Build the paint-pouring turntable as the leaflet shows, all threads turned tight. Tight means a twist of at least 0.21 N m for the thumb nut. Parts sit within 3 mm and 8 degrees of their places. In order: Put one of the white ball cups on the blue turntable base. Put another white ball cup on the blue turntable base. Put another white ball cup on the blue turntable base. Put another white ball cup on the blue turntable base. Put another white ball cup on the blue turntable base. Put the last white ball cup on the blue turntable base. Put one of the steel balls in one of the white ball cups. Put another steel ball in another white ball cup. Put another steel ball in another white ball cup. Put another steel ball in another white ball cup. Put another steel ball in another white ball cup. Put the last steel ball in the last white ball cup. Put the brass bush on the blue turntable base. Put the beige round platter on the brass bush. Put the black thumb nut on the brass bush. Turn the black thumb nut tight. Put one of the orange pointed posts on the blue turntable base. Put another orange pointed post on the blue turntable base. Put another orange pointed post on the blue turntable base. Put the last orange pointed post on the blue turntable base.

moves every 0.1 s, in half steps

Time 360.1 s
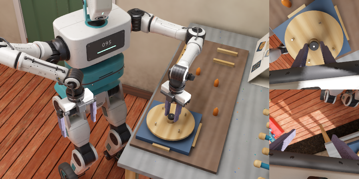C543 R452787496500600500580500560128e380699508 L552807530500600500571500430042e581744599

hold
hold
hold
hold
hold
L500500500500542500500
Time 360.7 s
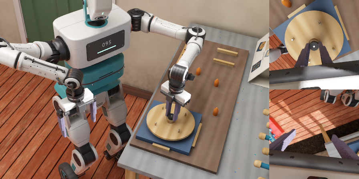C543 R452787496500600500580500560128e380699508 L552807530500600500569500427031e581744600

L500500500500584500500
L500500500500598500500
L500500500500600500500
L500500500499600502500
L500500500499600502500
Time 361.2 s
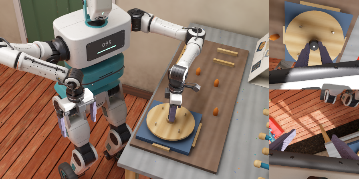C543 R452787496500600500580500560128e380699508 L552807530500600501483501401031e580744599

L500500500499600502500
L500500500499600502500
L500500500499600502500
L500500500499600502500
L500500500499600502500
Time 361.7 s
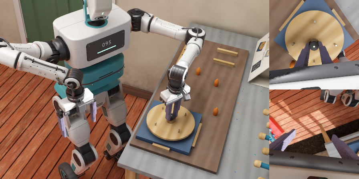C543 R452787496500600500580500560128e380699508 L552807530501600501410501456031e580745599

L500500500499600502500
L500500500499598502500
L498500499499598502500e503492505
L498500499499600502500
L498500499500600503500
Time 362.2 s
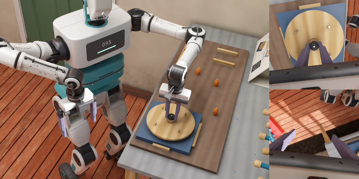C543 R452787496500600500580500560128e380699508 L553807530501600500411501546031e580744599

L500500500500600503500
L500500500500600503500
L498500499500600503500
L498500499500596503500
L498500499502580501500
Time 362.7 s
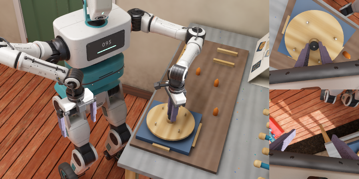C543 R452787496500600500580500560128e380699508 L553807530500600500474500597031e581744599

L498500499500562500500
L498500499500552500500
L498500499500550500500
L498500499500550500500
L498500499500550500500
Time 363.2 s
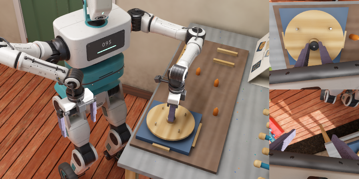C543 R452787496500600500580500560128e380699508 L553807530500600500530500595031e581744599

L498500499500550500500
L498500499500550500500
L498500499500550500500
L500500500500550500500
L500500500500550500500
